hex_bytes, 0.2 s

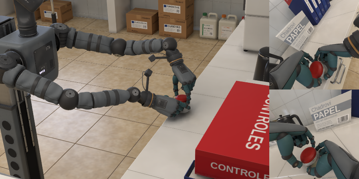R 149 926 1608, 58 54 61, 74 -3 -67, 37, tips 15 11 124, 15 81 125, 6 45 63, -10 43 56, -22 42 51. L 153 891 1618, 0 100 0, -54 0 84, 41, tips 15 -9 124, 14 -85 125, 6 -45 62, -10 -42 56, -22 -42 51. Camera 952, -2 46 89, 100 5 0

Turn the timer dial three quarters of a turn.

8037FB802800800800C4E80080080080080080080080080080080080080080080080580D7F78048023F681B7FF8327FF8127C180180080783D80280E81E7FA7FE825
